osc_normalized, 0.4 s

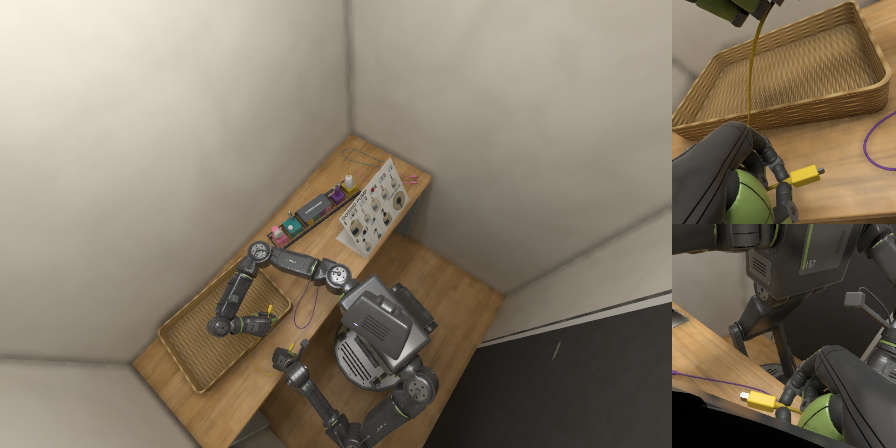R 331 -308 219, -39 -27 -88, -57 82 0, 0, tips 18 37 106, 19 51 107, 7 45 63, -10 42 56, -22 42 51. L 364 -168 94, -17 -10 -98, -55 84 1, 0, tips 17 -38 105, 19 -52 107, 7 -45 63, -10 -42 56, -22 -42 51. Base. Camera 185 79 1449, -22 -40 -89, -80 60 -7

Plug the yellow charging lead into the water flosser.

[-0.011, -0.015, 0.099, 0.004, -0.044, 0.350, 1.00, 0.000, 0.000, 0.000, 0.000, 0.000, 0.000, 0.000, 0.000, 0.000, 0.000, 0.000, 0.000, 0.000, 0.000, 0.000, -0.271, 0.243, 0.409, -0.048, 0.301, 0.306, 1.00, 0.000, 0.000, 0.000, 0.000, 0.000, 0.000, 0.000, 0.000, 0.000, 0.000, 0.000, 0.000, 0.000, 0.000, 0.000, 0.000, 0.000, 0.000]
